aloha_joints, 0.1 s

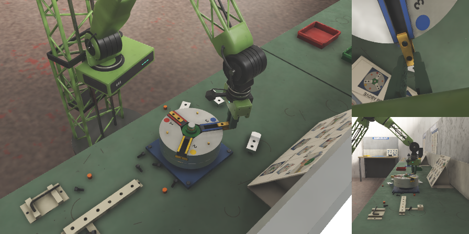R joints 15 30 102 0 48 120, 793 -194 104, 0 0 -100, -71 71 0, 14. Torso joints 567. Base. Camera 999 -868 838, -37 59 -72, 84 55 2
[0.258, 0.526, 1.784, -0.001, 0.830, 2.097, 0.13, 0.567, 0.000, 0.000, 0.000]

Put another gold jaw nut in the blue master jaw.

[0.275, 0.516, 1.801, -0.004, 0.823, 2.083, 0.00, 0.567, 0.000, 0.000, 0.000]
